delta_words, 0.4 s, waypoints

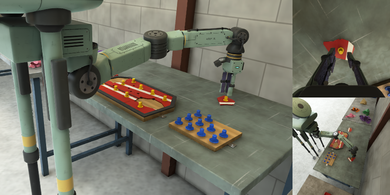R 394 391 1113, -1 100 0, 19 0 -98, 34. Base. Camera 446, 2 37 93, 100 -6 0

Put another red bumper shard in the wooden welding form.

R right 1 down 27 away 1 cw 1 close 11 B500500500
